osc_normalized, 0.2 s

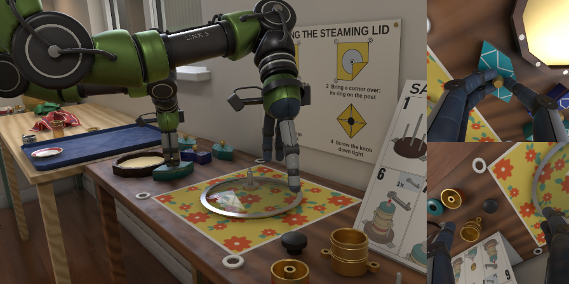R 598 -220 147, 0 0 -100, 18 98 0, 126, tips 0 -75 146, 12 74 147, -12 74 147. L 469 225 49, 0 0 -100, 19 98 0, 8, tips 0 16 145, 12 -10 147, -12 -8 147. Base. Camera 348 -803 368, 22 94 -26, 97 -24 -7

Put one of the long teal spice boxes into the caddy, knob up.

[0.000, 0.000, 0.000, 0.000, 0.000, 0.000, -1.00, 0.000, 0.000, 0.000, 0.000, 0.000, 0.000, 0.000, 0.000, 0.000, 0.000, 0.001, 0.013, 0.000, 0.000, 0.000, 1.00, 0.000, 0.000, 0.000, 0.000, 0.000, 0.000, 0.000, 0.008, -0.004, 0.000, 0.000, 0.000]
